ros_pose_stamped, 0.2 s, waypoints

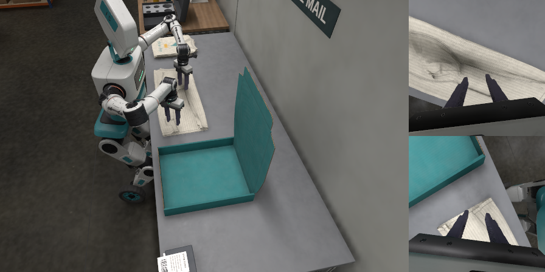R 337 -168 109, 0 0 -100, -92 40 0, 50. L 358 169 98, -4 0 -100, 70 -71 -3, 53. Base. Camera 557 -1228 1181, -3 67 -75, 100 5 1
right_pose: {position: {x: 0.3375, y: -0.1676, z: 0.1086}, orientation: {x: 0.549, y: -0.836, z: -0.002, w: 0.000}}
right_gripper: {position: 0.0502}
left_pose: {position: {x: 0.3579, y: 0.1686, z: 0.0984}, orientation: {x: -0.924, y: -0.381, z: 0.020, w: 0.007}}
left_gripper: {position: 0.0526}
base: {forward: 0.0000, left: 0.0000, turn_left: 0.000}

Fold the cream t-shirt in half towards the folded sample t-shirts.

right_pose: {position: {x: 0.3246, y: -0.1693, z: 0.1066}, orientation: {x: 0.485, y: -0.874, z: -0.002, w: 0.000}}
left_pose: {position: {x: 0.3916, y: 0.1313, z: 0.1024}, orientation: {x: -0.939, y: -0.345, z: 0.013, w: 0.001}}
base: {forward: 0.0001, left: 0.0000, turn_left: 0.000}
